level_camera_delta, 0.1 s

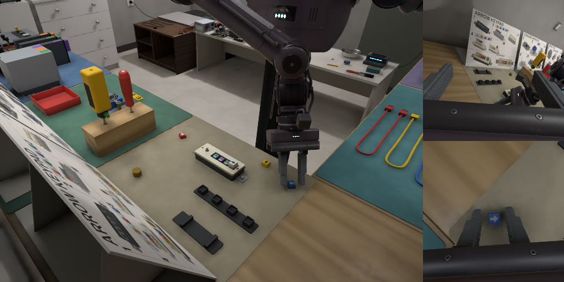R 193 480 485, 5 87 -50, -100 0 -10, 32. L 424 228 389, -98 7 -20, -21 -39 90, 110. Camera 501, 0 60 80, 100 0 0

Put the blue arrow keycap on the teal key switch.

R499501500501500500476 L500500500500500500500
